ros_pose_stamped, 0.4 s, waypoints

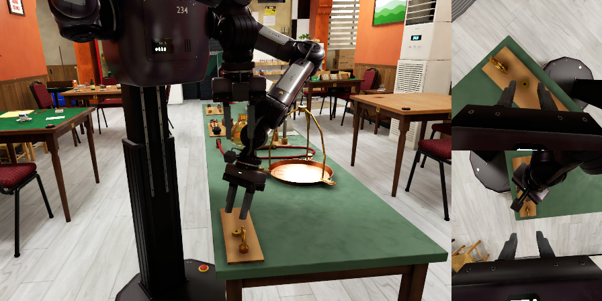R 444 -18 317, 0 0 -100, 56 83 1, 37. L 377 21 79, 5 -37 -93, -99 -14 0, 42. Base. Camera 955 -445 492, -76 57 -31, 61 79 -3
right_pose: {position: {x: 0.4438, y: -0.0184, z: 0.3173}, orientation: {x: 0.292, y: 0.956, z: 0.003, w: 0.001}}
right_gripper: {position: 0.0369}
left_pose: {position: {x: 0.3765, y: 0.0213, z: 0.0788}, orientation: {x: 0.742, y: -0.644, z: 0.141, w: 0.125}}
left_gripper: {position: 0.0417}
base: {forward: 0.0000, left: 0.0000, turn_left: 0.000}

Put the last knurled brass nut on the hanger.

right_pose: {position: {x: 0.4436, y: -0.0184, z: 0.3173}, orientation: {x: 0.292, y: 0.957, z: 0.003, w: 0.001}}
left_pose: {position: {x: 0.3798, y: 0.0225, z: 0.0370}, orientation: {x: 0.742, y: -0.643, z: 0.143, w: 0.124}}
base: {forward: -0.0001, left: 0.0001, turn_left: 0.000}
